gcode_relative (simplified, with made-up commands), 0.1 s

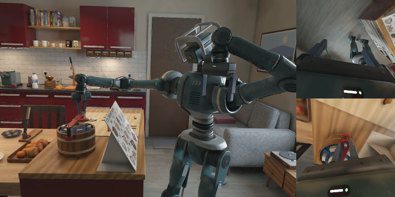R 556 -479 200, 0 1 -100, -100 6 0, 21. L 322 339 424, 0 0 -100, 0 -100 0, 110. Base. Camera 987 838 564, -57 -80 -20, -82 58 3

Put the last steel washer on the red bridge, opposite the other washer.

T1 G91 G1 X0.0 Y0.0 Z0.0 A0.0 B0.0 C0.0 S29.3
